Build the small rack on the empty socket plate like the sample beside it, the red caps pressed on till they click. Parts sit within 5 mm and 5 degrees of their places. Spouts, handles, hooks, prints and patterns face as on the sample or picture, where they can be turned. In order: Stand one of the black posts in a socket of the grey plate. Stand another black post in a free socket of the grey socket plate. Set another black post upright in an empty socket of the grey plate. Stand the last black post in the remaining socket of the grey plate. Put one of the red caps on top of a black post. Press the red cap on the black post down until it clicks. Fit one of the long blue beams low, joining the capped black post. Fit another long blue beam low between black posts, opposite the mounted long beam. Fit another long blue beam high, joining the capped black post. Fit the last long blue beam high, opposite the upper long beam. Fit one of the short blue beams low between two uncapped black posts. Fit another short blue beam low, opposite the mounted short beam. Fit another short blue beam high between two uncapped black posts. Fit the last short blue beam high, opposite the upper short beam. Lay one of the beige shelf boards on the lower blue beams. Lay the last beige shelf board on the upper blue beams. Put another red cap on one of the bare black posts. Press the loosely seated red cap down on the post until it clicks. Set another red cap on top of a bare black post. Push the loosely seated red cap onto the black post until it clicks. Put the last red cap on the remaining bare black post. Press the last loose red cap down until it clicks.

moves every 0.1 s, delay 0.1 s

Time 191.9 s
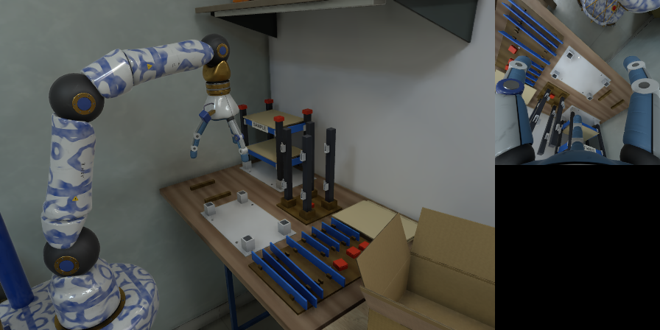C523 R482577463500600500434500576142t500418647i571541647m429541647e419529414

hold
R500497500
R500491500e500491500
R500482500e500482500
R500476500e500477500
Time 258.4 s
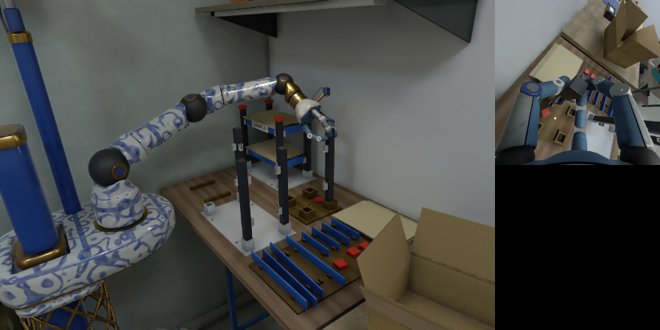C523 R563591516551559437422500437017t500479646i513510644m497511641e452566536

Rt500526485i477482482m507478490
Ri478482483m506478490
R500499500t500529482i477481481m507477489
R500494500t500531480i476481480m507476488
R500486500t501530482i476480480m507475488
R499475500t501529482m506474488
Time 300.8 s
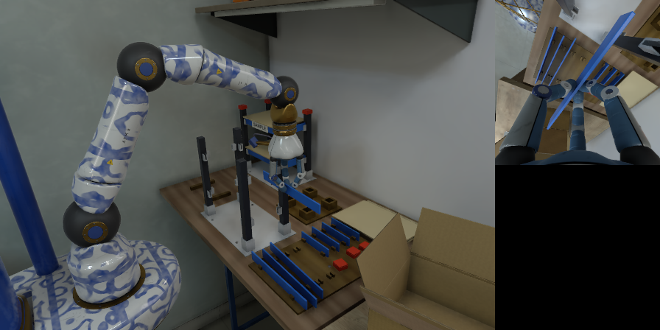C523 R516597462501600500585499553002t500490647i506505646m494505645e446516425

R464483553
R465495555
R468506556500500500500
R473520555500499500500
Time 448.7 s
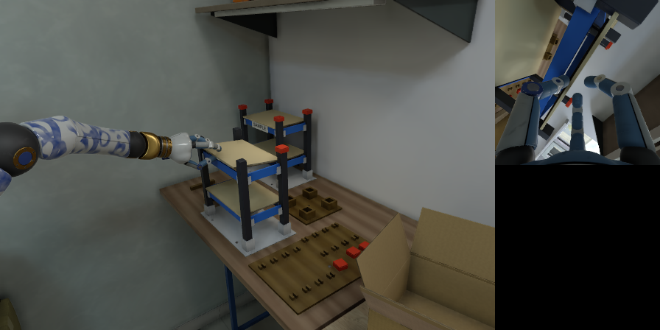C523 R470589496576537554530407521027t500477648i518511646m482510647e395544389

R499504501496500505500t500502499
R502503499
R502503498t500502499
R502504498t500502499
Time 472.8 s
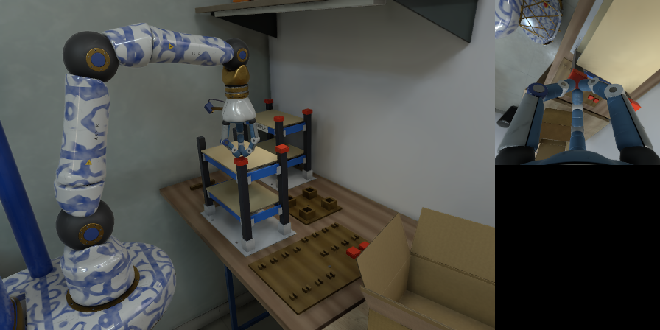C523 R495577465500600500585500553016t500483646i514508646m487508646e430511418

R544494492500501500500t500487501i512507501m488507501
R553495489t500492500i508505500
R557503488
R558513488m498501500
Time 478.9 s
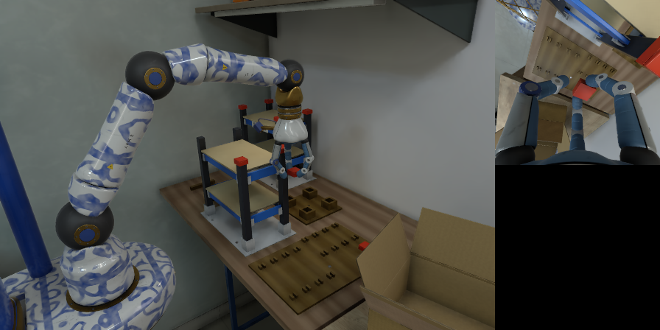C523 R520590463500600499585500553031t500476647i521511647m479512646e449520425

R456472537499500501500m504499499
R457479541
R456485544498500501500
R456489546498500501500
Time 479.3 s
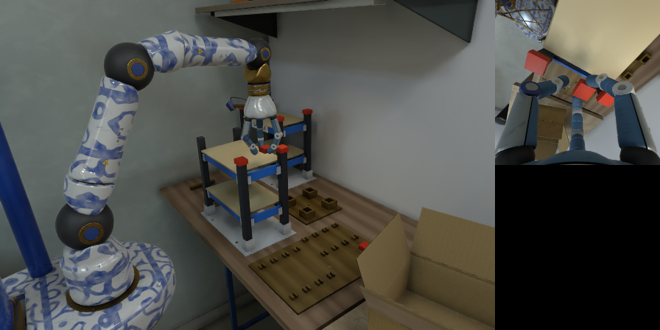C523 R502580480500600497585501553031t500476647i521512647m479511647e441517429

R455493546497500502500m505500499
R454495544496500502500
R452496543494500502500i495500499
R451496542493500502500
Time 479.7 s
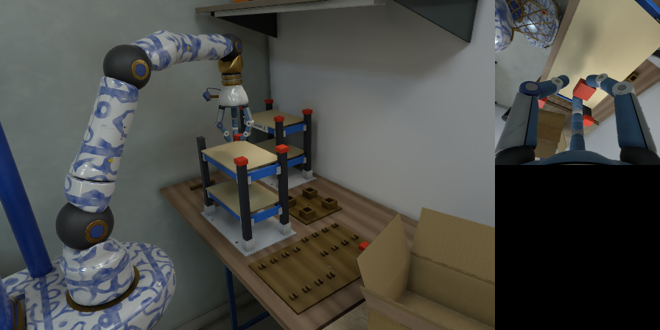C523 R480577501497599489584508553032t500476647i521512647m480512647e438520439

R452498541493500502500
R452499538492500502500i495499499m505499499
R456500533492500502500
R463500528493500502500
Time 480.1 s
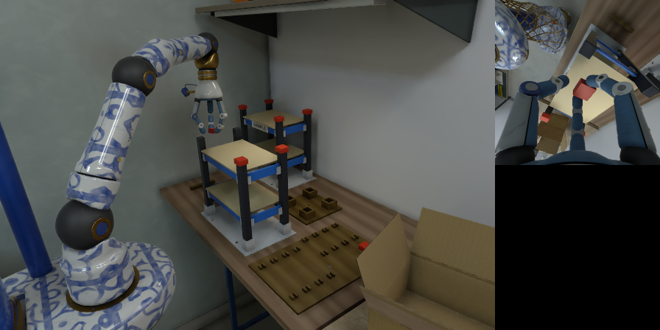C523 R463577515495598479584515552031t500476647i521512647m480512647e435529454

R475500519496500501500i495499498
R485501511498500501500m505499498
R493500504
Ri495499498
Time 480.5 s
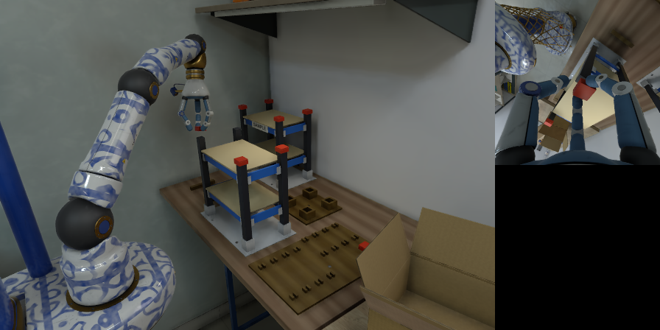C523 R455577521494597475584518551031t500476647i521512647m480511647e434535462

hold
Ri494499498
R501500499499500500500
hold
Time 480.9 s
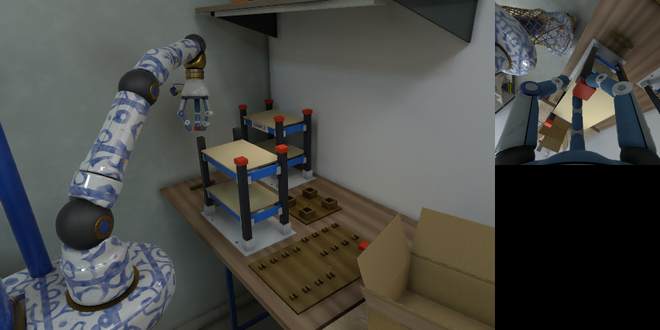C523 R455577521494596474584519551031t500476647i520512647m480511647e434535462

R500500500
R500499500
hold
Rm506500498
R500501500
R499504500499501499500
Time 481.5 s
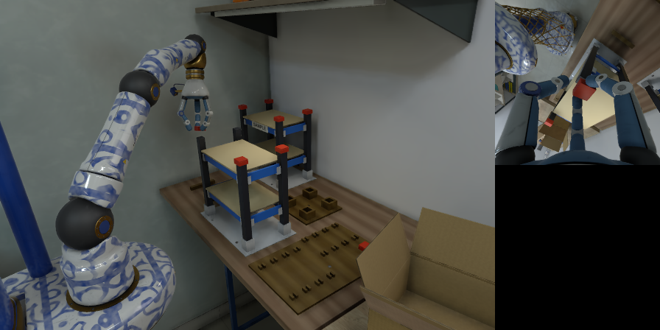C523 R455577521494596474584519551031t500476647i520512647m480512647e434535462

R499508500497501498500
R499510499498500498500
R499509497499500499500
R498505494
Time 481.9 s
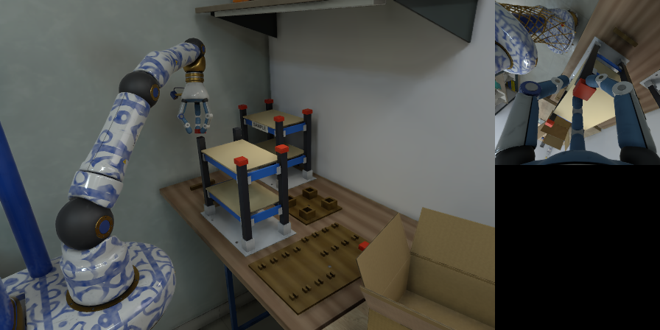C523 R455580521496596472585518550031t500476647i520512647m480512647e433535462

R498502493
R499501494503500499500
R499501495507500498500i493498499
R499503496512500498500
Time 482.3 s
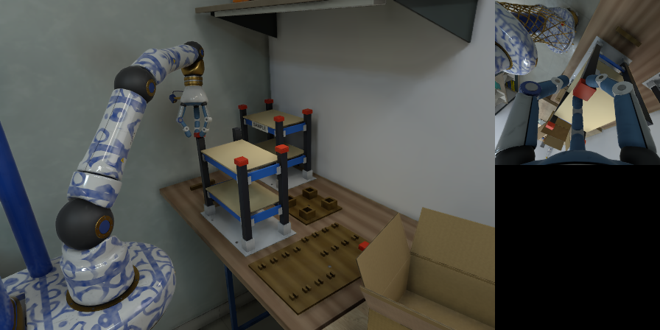C523 R455582518497597474585516550031t500476647i520512647m480512647e432529457

R500504497516500497500i493498498m506499498
R500504498515500497500
R500503499511500498500
R500502501506500499500
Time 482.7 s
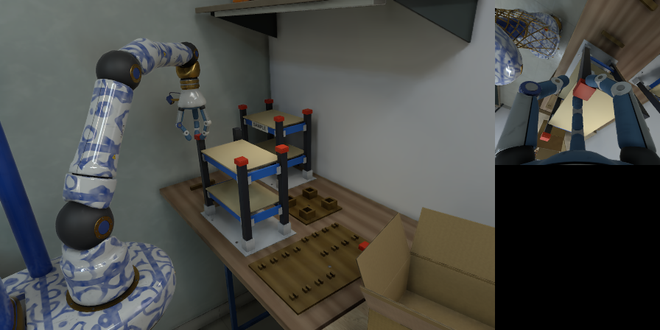C523 R454584518502600495585501552031t500476647i520511647m479512647e428520444

hold
Ri494499497
hold
Rm507499497
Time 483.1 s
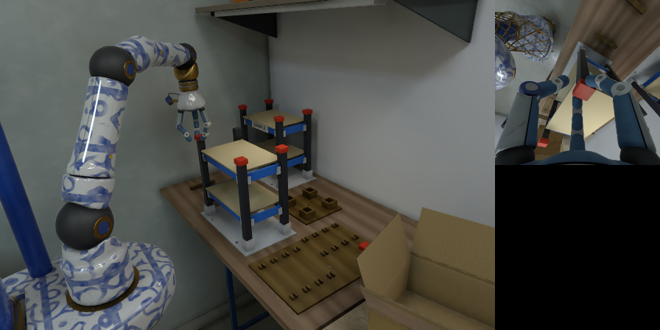C523 R454584518502600497586500552031t500476647i520511646m479512647e428519443

Ri494500498
Rt500499500i495500498m506500498
Rt500494499i500503498m500503498
Ri501504498m499504498
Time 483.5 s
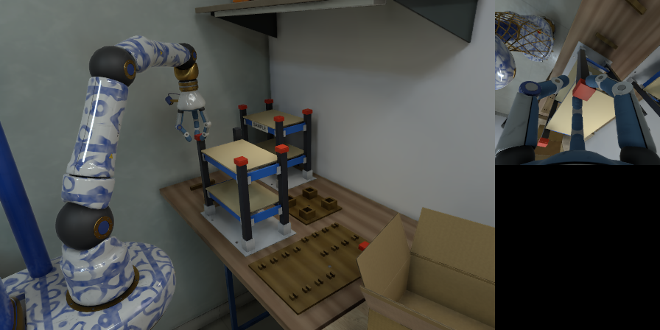C523 R454584518502600497585500552032t500476647i520512646m479512646e428519443

Rt500495500i502504499m499504499
Ri503503500m498503500
R500497500i503501501
R500493500i503499501m497500501
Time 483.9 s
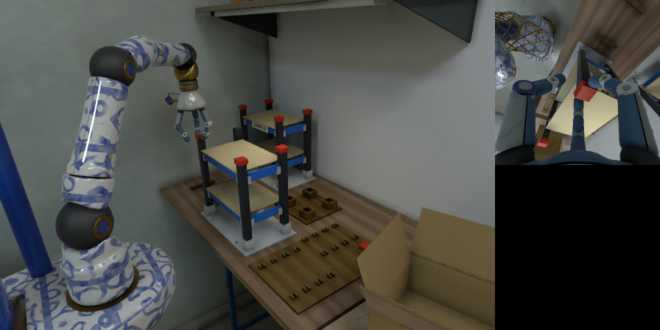C523 R454584518502600497585500552041t500470647i523516645m477516645e428519443

R502490500501500500500i503499501
R504488501501500501500m498499501
R506490502502500501500i501500501
R508495503502500502500
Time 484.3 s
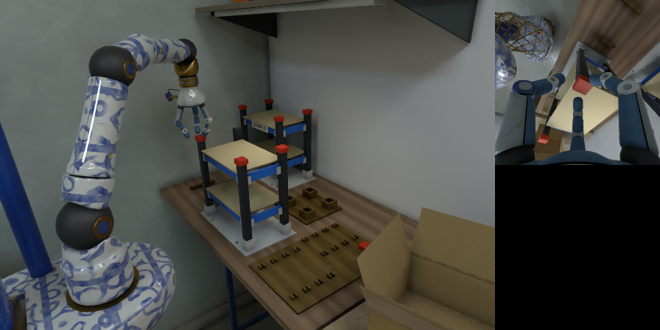C523 R455580518501600498585500552044t500470647i526515646m475515646e428519443

R506498502502500501500
R503500501
hold
hold
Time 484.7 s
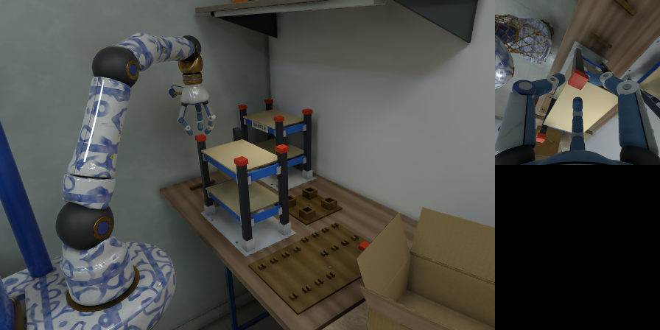C523 R457579519500600500585500552044t500470647i526515647m474515646e429520443

Rt500501500i499499500
Rt500507500i494496500m505497500
Rt500512500i489494500m509494500
Rt500512500i489494500m509494500
Rt500512500i489494500m510494500
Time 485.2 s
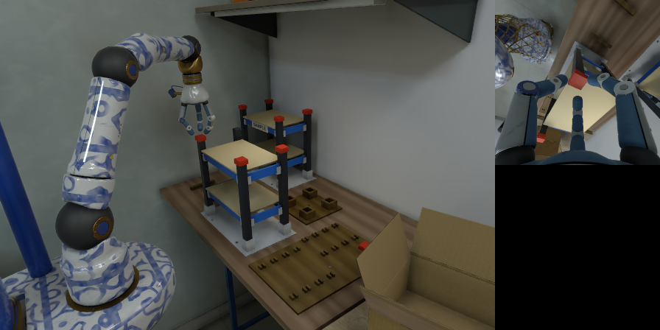C523 R457579519500600500585500552025t500481647i517510647m481511646e429520443

Rt500505500i495497500m509495500
Rt500505500i495497499m504498500
Rt500501500i498499499
Rt500507497i491495495m507496496
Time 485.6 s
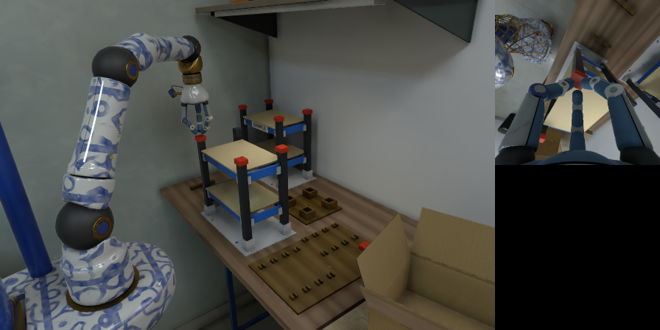C523 R457579519500600500585500552010t500487647i511507647m488507647e429520443

R500502500t500501500i499500500m501500500
R501507500t500505498i495497497m506497497
R501509500t500497501i503502502m498501502
R501508500501500500500t500498501i503501502m499501502
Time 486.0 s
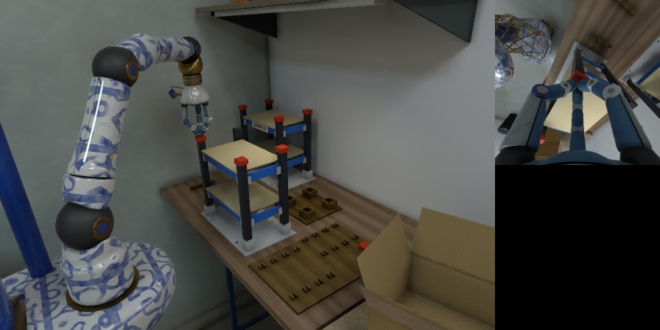C523 R458581519500600500585500552001t500491645i507504645m492505645e429520443

R500508500m498501502
R500510500t500497501
R500513501t500497502
R501516501t500496502i503501502m497501502
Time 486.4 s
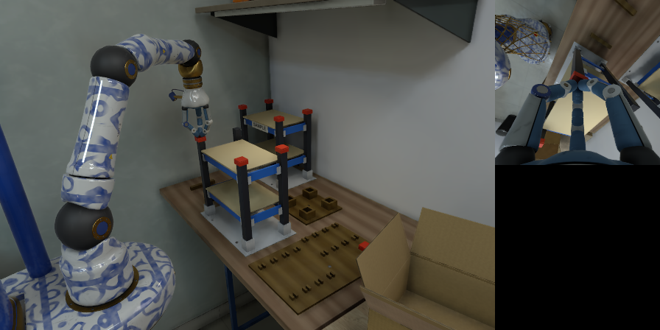C523 R458582519501600502586498552003t500491645i508505645m492505645e429519443

hold
R501517501t500495503
Ri504502503m496502503
Rt500494504
Rt500492504i506503503m493503503
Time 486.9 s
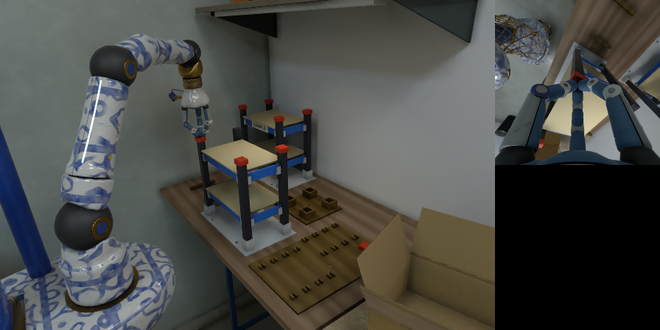C523 R457582519501600502585498552003t500491645i508505645m492505645e429519443

R501514502t500487504i511505503m489505503
R501510502t500485504i512506503m488506503
R501501501t500483505i513506504m487506504
R501492500t500483505i513507504m487507504
R500487500t500487504m490505504
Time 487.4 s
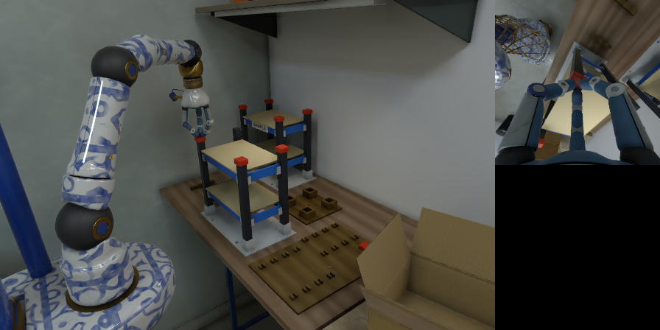C523 R458581519500600501586499552023t500480648i517509647m483509647e429519443

R500487500t500503499i500501500m500501500
R500492500t500508498i495497499m506497499
R500497500t500509498i493497499m507497498
Ri495497498
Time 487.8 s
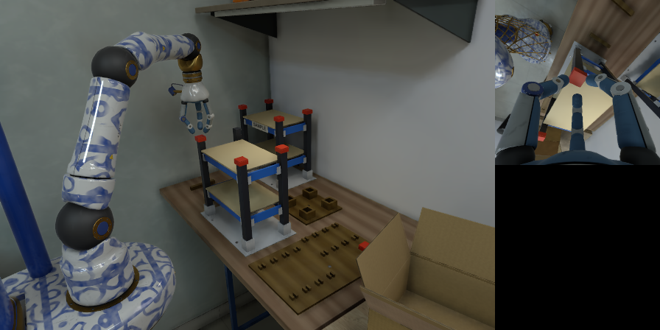C523 R458577519500600501585499552026t500480648i518510648m482510648e429519443

Rt500502499i497499499
hold
B503500500
B511500500
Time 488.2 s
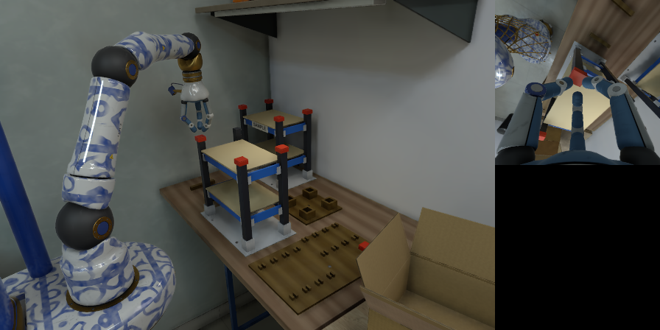C523 R458577519500600501585499552019t500483647i515509647m484509647e429519443

B521500500
B530500500
B535500500
B537500500
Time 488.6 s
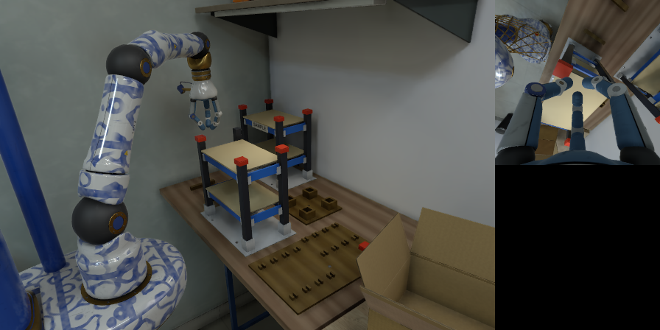C523 R468577525500600501585499552019t500483647i515509647m485509647e439519449

B536500501
B532500501
B524500500
B515500500
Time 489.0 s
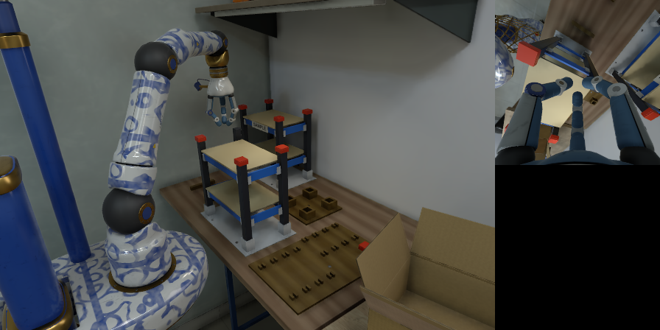C523 R479577533500600501585499552019t500483647i515509647m485509647e450519456

hold
hold
hold
hold
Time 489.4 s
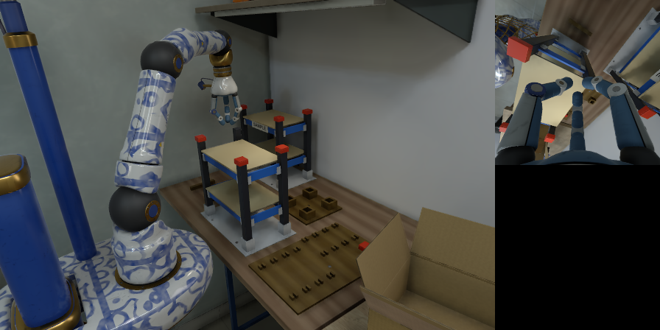C523 R480577533500600501585499552019t500483647i515509647m485509647e452519457

hold
hold
R505501498t500499500i501500500
R513502495t500493500i506503500m495503500
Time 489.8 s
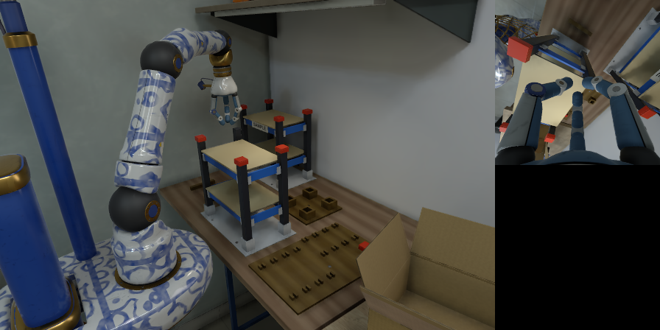C523 R481577533500600501585499552019t500483647i515509647m485509647e452519457

R525505490t500488500i511506500m490506500
R537507485
R547510480500499500500
R553513476
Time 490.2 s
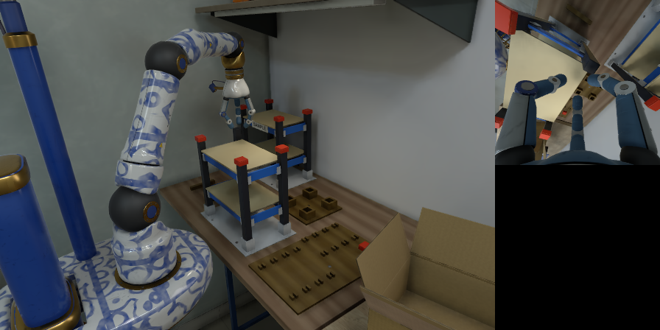C523 R498581526500600501585499553042t500471647i525514647m475515647e456520455

R555516474500499500500
R555517472
R554519470499499500500
R552521469
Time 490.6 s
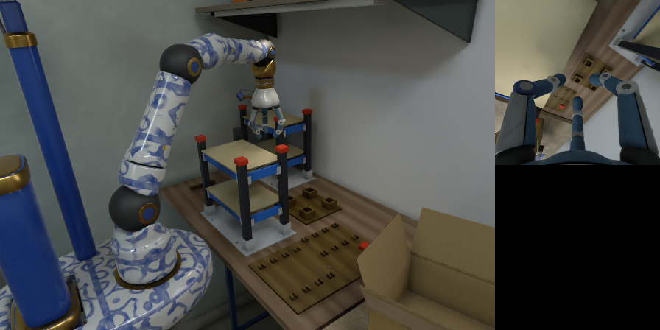C523 R521589513499600501584500554043t500471647i525515647m475515647e466522453

R550523467500499499500
R548525465500499499500
R545527464
R543529464
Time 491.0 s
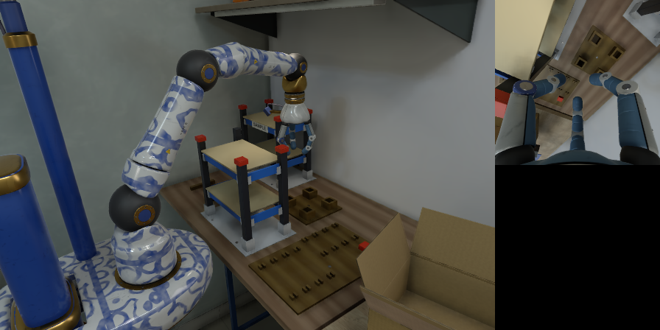C523 R538598500500600501584500555043t500471647i526515647m475515647e475526450

R541531462500499499500
R539533460
R536535461
R534536462
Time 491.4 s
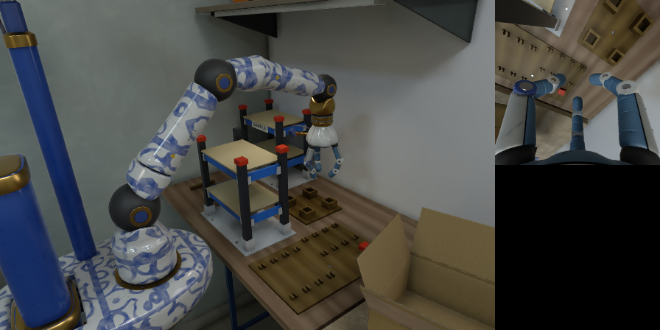C523 R555612484500600501583500555043t500471647i526515647m475515647e485532446

R532538461
R531540461
R528541462499499499500
R526542463
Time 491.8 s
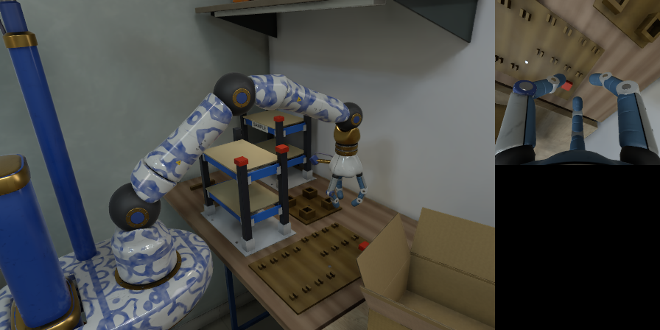C523 R568629467500600500583500556043t500471647i526515647m475515647e496540441

R521538467
R516533472
R510522481
R506514489
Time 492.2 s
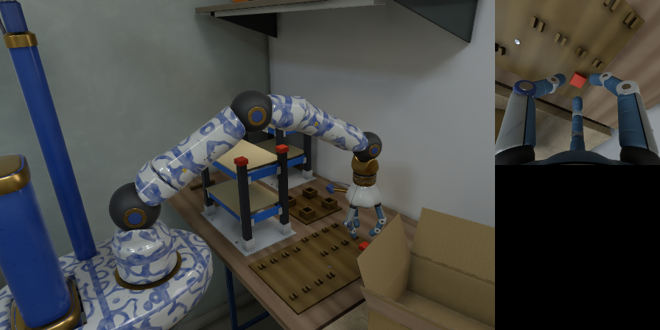C523 R575643455500600500583500556043t500471647i526515647m475515647e503548437

R503506495500500500500
hold
hold
hold
hold
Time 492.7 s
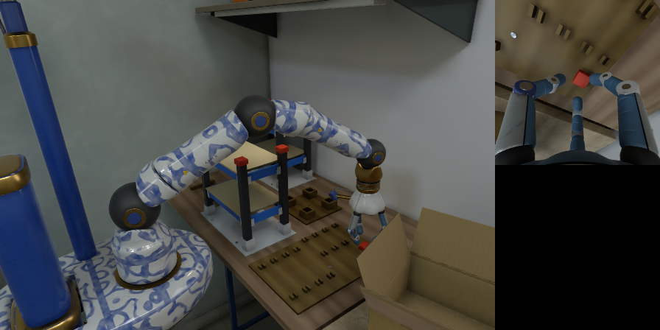C523 R575645454500600500583500556043t500471647i526515647m475515647e504549436

R499504500
R499509499
R499515498
R499518498
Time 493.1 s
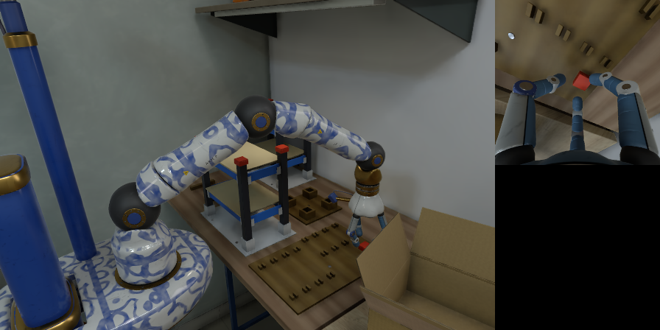C523 R575649454500600500583500556043t500471647i526515647m475515647e505551436

R498516499
R499512499
hold
hold
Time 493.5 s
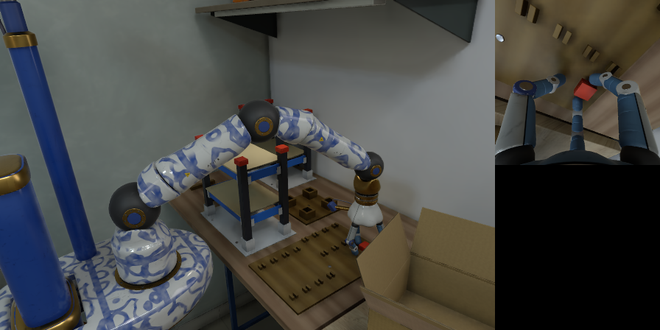C523 R575654453500600500583500556043t500471647i526515647m475515647e506553436

R500500500
Rt500505500i496497500m505497500
hold
Rt500505500i495497500
Rt500507498i491495497m509494496
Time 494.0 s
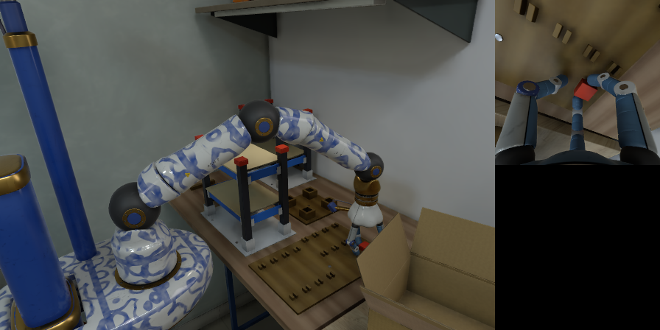C523 R575654453500600500583500556034t500476647i522512647m479512647e506553437

Rt500514494i482490491m518489490
Rt500499501i499500500m501500500
Ri500503501m500504501
Ri500505501m499505502
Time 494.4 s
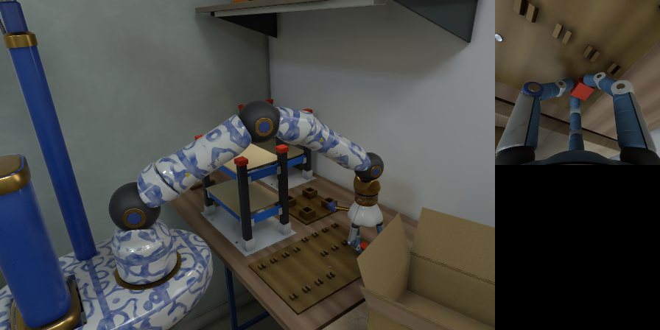C523 R575654453500600500583500556029t500479646i521510647m479510646e506553437

Ri498504501m501504501
Ri498503500
Rm502502500
hold
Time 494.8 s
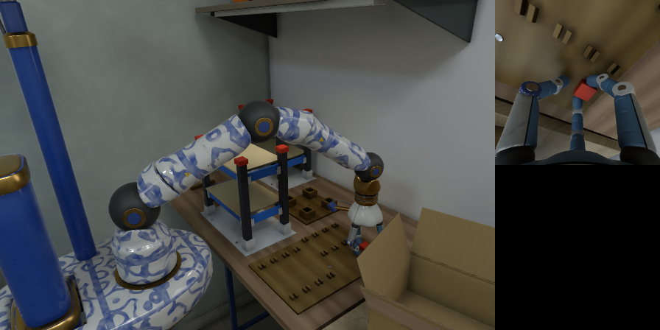C523 R575654453500600500583500556033t500477647i521513647m479513647e506553436

Ri498500499m502500499
R500496500i498499499
R500490500m503500499
R498480502i497498499m503499499
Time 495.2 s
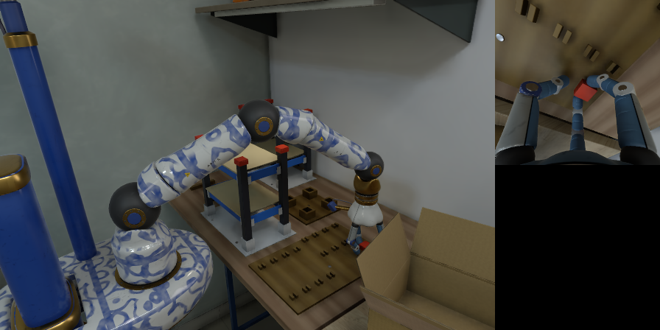C523 R575651453500600500583500556033t500477647i521513647m479513647e505552436

R496469505
R490460514
R482456524m503499499
R476454532
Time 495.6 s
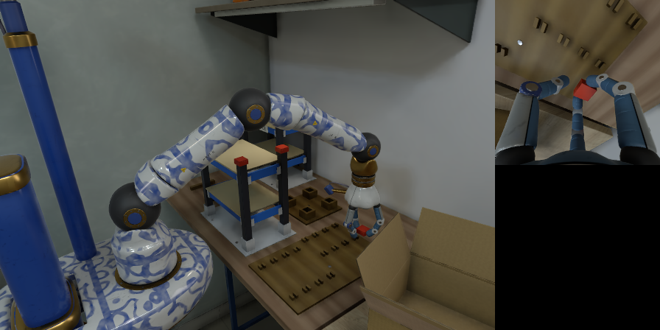C523 R571637459501600500583499556032t500477647i521512647m479513647e499543438

R473453537501500500500i497499500m504498499
R470454539502500500500i497498500
R468455541502501500500i496498499
R468458542503501500500
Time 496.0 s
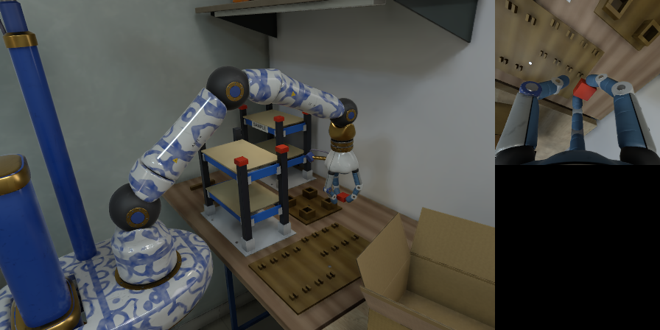C523 R558617475502600502583497556031t500477647i521511647m479511647e487531442

R467460543503500501500
R466461543504500501500
R465462543504500500500i496500498m504499498
R463464542504500499500
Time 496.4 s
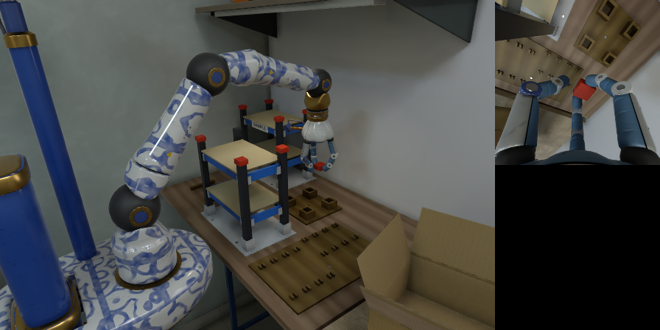C523 R544600494502600507583494555031t500477647i521511647m479511647e477525445

R459467542505500500500i496500498
R455470540505501500500m505500499
R452473538505501500500
R448476536505500499500i495500499
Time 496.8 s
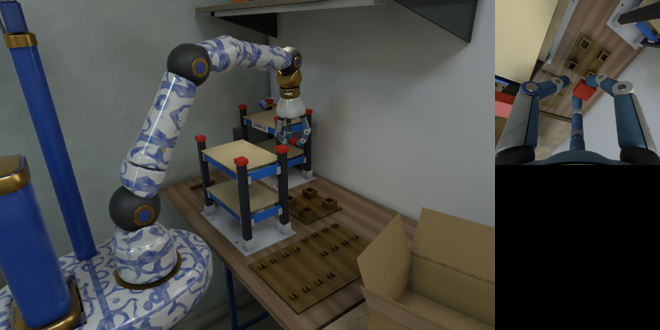C523 R526587512503599514584490554031t500477647i521511646m480511647e466520447

R445480533505500499500
R443484530505501500500
R441486529506501500500i495500499
R444489525505500500500
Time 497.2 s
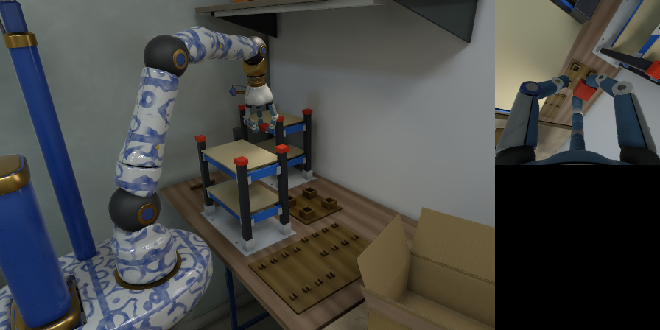C523 R499579527505597522584484552031t500477647i521512647m480512647e455515445

R449492520504500500500
R460496515503500500500
R474498510502500500500
R486498505502500500500i494499498
